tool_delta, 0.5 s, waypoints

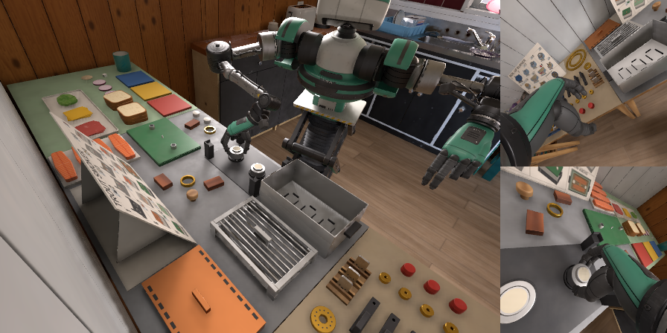R -9 599 789, 1 100 -1, -100 1 3, 44, tips 16 16 124, 24 75 125, 6 75 125, -10 42 56, -22 42 51. L 483 403 475, 0 100 0, 73 0 69, 64, tips 15 -7 125, 24 -86 126, 6 -86 125, -10 -40 66, -22 -39 59. Base. Camera 638, 5 65 76, 100 -7 0

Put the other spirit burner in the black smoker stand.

R500500511499500499486t501527494i497486497m500487496r500500500l501500500 L500500500500500500501t500500500i500500500m500500500r500500500l500500499 B500500500
